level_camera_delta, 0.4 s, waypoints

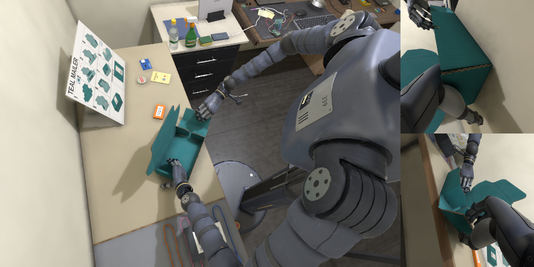R 111 871 513, -60 77 -21, -25 -43 -87, 26, tips 15 27 124, 21 67 125, 4 70 125, -13 68 122, -28 70 109. L -39 906 223, -71 67 21, -31 -4 -95, 93, tips 15 8 124, 21 -100 125, 4 -101 125, -13 -102 122, -27 -101 104. Base. Camera 1747, 11 90 43, 99 -12 0

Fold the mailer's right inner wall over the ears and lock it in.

R498501500500500500492t500503500i500496500m500495500r500492500l500493500 L497514494495500501485t500500500i511509502m500500500r500501500l499501501 B500500500
